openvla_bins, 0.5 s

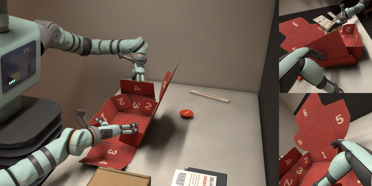R -78 98 1104, 14 -28 95, 99 14 -10, 81, tips 13 -31 89, 18 110 90, 3 111 91. L -17 -22 1369, -18 97 14, -32 -19 93, 81, tips 13 11 103, 18 -88 105, 3 -89 105. Base. Camera 1467, 0 -90 -44

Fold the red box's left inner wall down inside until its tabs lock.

128 128 128 128 128 128 255 128 128 128 128 128 128 128 128 128 137 134 104 133 219 130 255 128 128 128 128 127 128 128 128 128 128 128 128
